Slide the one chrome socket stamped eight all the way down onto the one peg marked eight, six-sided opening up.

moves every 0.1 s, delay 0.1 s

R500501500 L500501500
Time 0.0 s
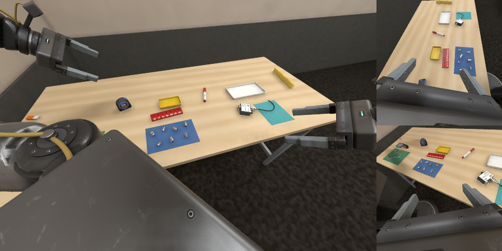C551 R574568310436561547559501581110e649553230 L425553365569562537526526407110e361544287

R500500500 L500500500
R500496500e500494500 L500496500e500494501
R500491500e500488500 L500491500e500489500
R500486499e500484500 L500486499e500484500
R500482499e500480500 L500482499e500480500
R500477500e500476501 L501477500e500476501
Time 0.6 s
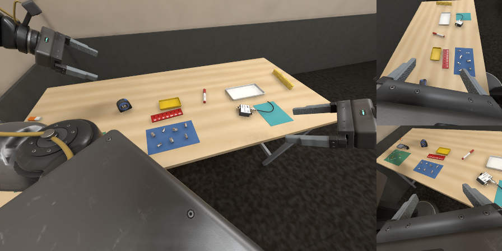C551 R574567310436561547559501581110e649552230 L425553365569562537526526407110e361544287

R500477500e500476501 L500477500e501476502
R500479500e500478500 L500479500e500478501
R500481500e500479500 L500481500e500479500
R500482500e500480500 L500482500e500480501
R500482500e500480500 L500482500e500480501
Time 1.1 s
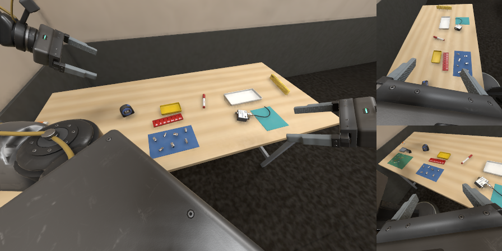C551 R574566310436561547559501581110e648551230 L425551365569562537526526407110e361543288

R500482500e500480500 L500482500e500480500
R500483500e500481500 L500483500e500481500
R500484499e500482500 L500484500e500482500
R500486499e500483500 L500486500e500484500
R501487500e500484500 L500487499e500485500
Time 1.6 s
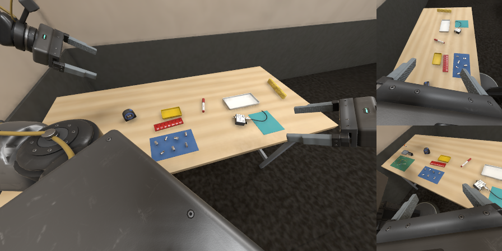C551 R574566310436561547559501581110e648551230 L425551365569562537526526407110e361542288

R501485500e500483500 L500485499e500483500
R500483500e500481500 L500483500e500480501
R500481500e500479500 L500481500e500478501
R500478500e500476501 L501478500e500476501
R500478500e500475500 L500478500e500476500
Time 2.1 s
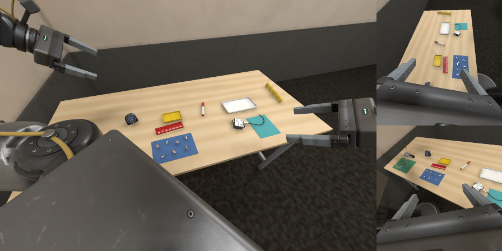C551 R574567310436561547559501581110e648552230 L425552365569562537526526407110e361543288

R500479500e500476500 L500479500e500477500
R500480500e500478500 L500480500e500478500
R500482499e500480500 L500482500e500480500
R500483500e500481500 L500483500e500481501
R500483500e500481500 L500483500e499482501
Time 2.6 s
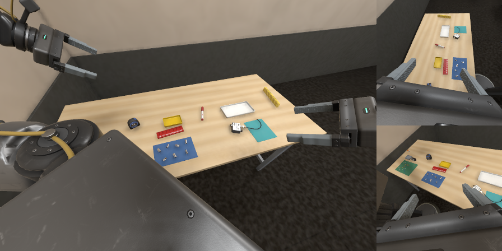C551 R574566310436561547559501581110e649551230 L425551365569562537526526407110e361543288

R500481500e500478500 L500481499e500479500
R500481500e500478500 L500481499e500478499
R500484499e500481500 L500484500e500480499
R500489499e500485499 L501488500e499485500
R500494500 L501493500e499491500
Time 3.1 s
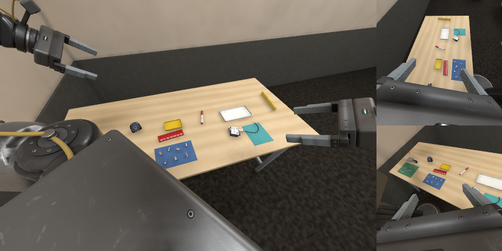C551 R574567310436561547559501581110e649552230 L425552365569562537526526407110e361543287

hold
L500501500
hold
hold
L508515499498502495460
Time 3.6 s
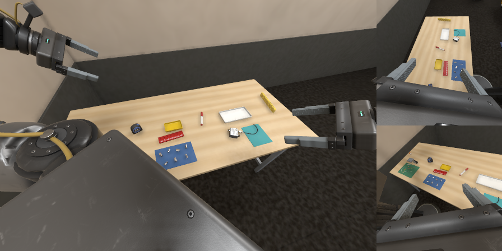C551 R574568310436561547559501581110e649553230 L425553365569562537526526407110e361544287

L516530499497505489460
L523543499497507485460
L527549500497508485460
L532552499497509487460
L534551498498509490464e504529509
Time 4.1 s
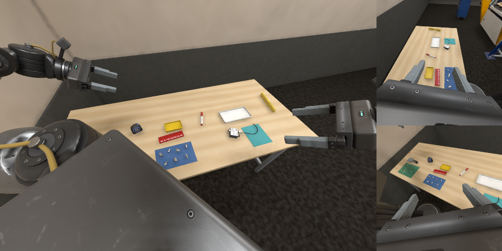C551 R574568310436561547559501581110e649552230 L436572365584548525520516403062e361560287

L537550498500508495500e505524515
L539549498501508499500
L541548498501509503500
L541547498502509507500
L543548497503509511500e510493545
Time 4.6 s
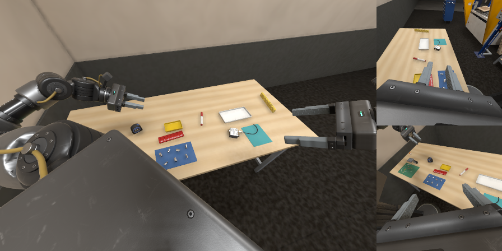C551 R574568310436561547559501581110e649553230 L456598364589544511505515401033e363570297

R501501500 L543547496504510514500e514490551
L544546495505511516500
L543545495506512519500
L542546494507514522500
L541545494507515523500
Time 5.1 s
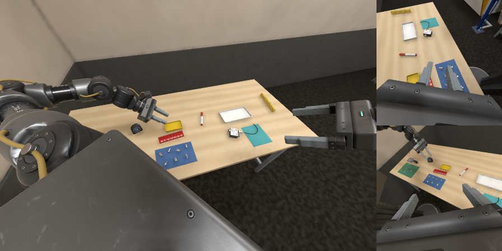C551 R574568310436561547559501581110e649553230 L479622361575567499479521405033e373561327

Re500499501 L540546492508516524500e574479577
L537545490510517525500
L532542488511517524500
L526538488512517523500e593499545
L519537486513518523500e592508532
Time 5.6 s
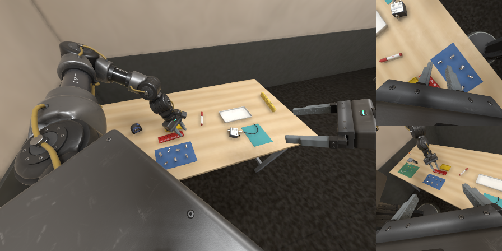C551 R574568310436561547559501581110e648552229 L498644356538592495443519420033e413551364

R499500499 L514536485515519522500e595510522
L509534484516519520500e595512510
L504533484516519520500e599513499
L500529485516517518500e594514490
L496525485516516516500
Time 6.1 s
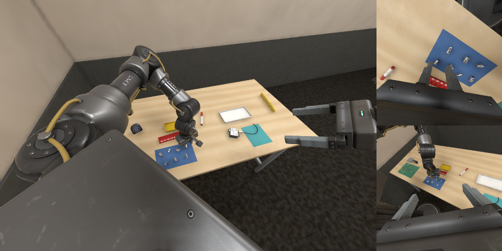C551 R574568310436561547559501581110e649552229 L504663348502599515414509449033e463557374

L495520486514513513500
L495517489512511510500
L495513493509508507500
L496509495506505505500
L498505497503503503500
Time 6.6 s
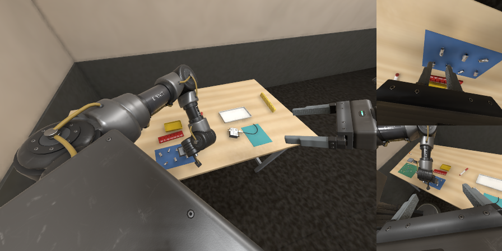C551 R574568310436561547559501581110e648552230 L501672343489592537405501470033e497569363

hold
hold
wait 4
L500502500
hold
hold
